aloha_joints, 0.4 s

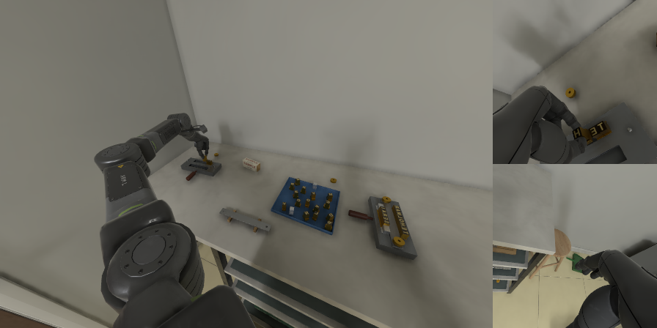R joints 5 80 47 130 -90 102 -147, 319 -387 242, 0 0 -100, 100 0 0, 96, tips 15 -12 123, 21 106 124, 4 106 125, -13 107 122, -28 104 102. L joints 89 98 -85 54 97 -61 -11, 287 804 70, -10 -8 -99, -82 -56 13, 2, tips 15 -35 124, 16 -58 125, 7 -45 63, -10 -43 56, -22 -42 51. Torso joints 245. Base. Head 56 32. Camera 83 75 501, 43 70 -57, 82 -57 -7
[1.561, 1.711, -1.482, 0.950, 1.685, -1.066, -0.188, 0.02, 0.015, -0.035, 0.124, 0.016, -0.058, 0.125, 0.007, -0.045, 0.063, -0.010, -0.043, 0.056, -0.022, -0.042, 0.051, 0.088, 1.397, 0.813, 2.266, -1.572, 1.785, -2.564, 1.00, 0.015, -0.012, 0.123, 0.021, 0.106, 0.124, 0.004, 0.106, 0.125, -0.013, 0.107, 0.122, -0.028, 0.104, 0.102, 0.245, 0.000, 0.000, 0.000, 0.969, 0.561]

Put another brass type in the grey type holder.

[1.546, 1.714, -1.518, 0.959, 1.714, -1.024, -0.184, 0.00, 0.017, -0.049, 0.119, 0.018, -0.045, 0.121, 0.007, -0.045, 0.063, -0.011, -0.043, 0.055, -0.021, -0.041, 0.051, 0.088, 1.397, 0.813, 2.266, -1.572, 1.785, -2.564, 1.00, 0.015, -0.012, 0.123, 0.021, 0.106, 0.124, 0.004, 0.106, 0.125, -0.013, 0.107, 0.122, -0.028, 0.104, 0.102, 0.245, 0.000, 0.000, 0.000, 0.969, 0.561]
